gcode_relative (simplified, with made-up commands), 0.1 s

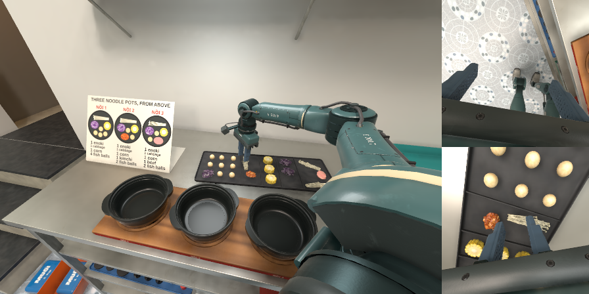R 496 -486 77, 2 1 -100, 97 -23 1, 33. L 508 259 242, 0 0 -100, 0 -100 0, 110. Base. Head -38 35. Camera 99 -54 525, 65 -51 -57, -62 -79 0

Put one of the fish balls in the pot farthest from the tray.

T1 G91 G1 X17.3 Y-2.0 Z2.3 A0.1 B-0.1 C3.6 S33.3
